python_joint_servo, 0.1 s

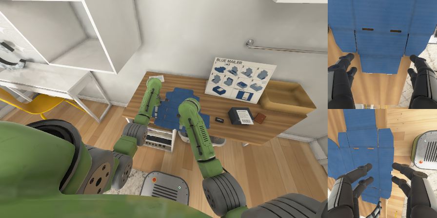R joints -29 -36 95 48 30 -116 -114, 469 -56 106, 27 0 -96, -96 0 -27, 44, tips 18 -30 146, 18 30 147, -18 30 147, -18 -30 147. L joints 0 11 43 51 47 -131 49, 578 174 46, 1 4 -100, -100 -2 -1, 126, tips 18 71 146, 18 -73 146, -18 -71 146, -18 72 146. Torso joints 713. Base. Camera 104 -30 735, 57 17 -81, 24 -97 -3
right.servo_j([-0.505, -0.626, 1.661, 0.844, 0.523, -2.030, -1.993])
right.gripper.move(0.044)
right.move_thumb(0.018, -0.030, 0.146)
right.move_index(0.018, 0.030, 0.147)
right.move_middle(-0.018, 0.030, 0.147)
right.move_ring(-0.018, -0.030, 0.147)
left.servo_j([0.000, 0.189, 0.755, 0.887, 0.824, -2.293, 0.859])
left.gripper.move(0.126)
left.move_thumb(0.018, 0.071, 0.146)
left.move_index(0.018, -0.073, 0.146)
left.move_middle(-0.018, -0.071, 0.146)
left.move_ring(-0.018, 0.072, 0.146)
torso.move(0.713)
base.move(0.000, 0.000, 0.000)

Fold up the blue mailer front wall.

right.servo_j([-0.507, -0.622, 1.660, 0.841, 0.522, -2.031, -1.991])
left.servo_j([-0.057, 0.163, 0.816, 0.871, 0.812, -2.261, 1.095])
left.gripper.move(0.114)
left.move_thumb(0.018, 0.067, 0.146)
left.move_index(0.018, -0.062, 0.146)
left.move_middle(-0.018, -0.061, 0.147)
left.move_ring(-0.018, 0.062, 0.146)
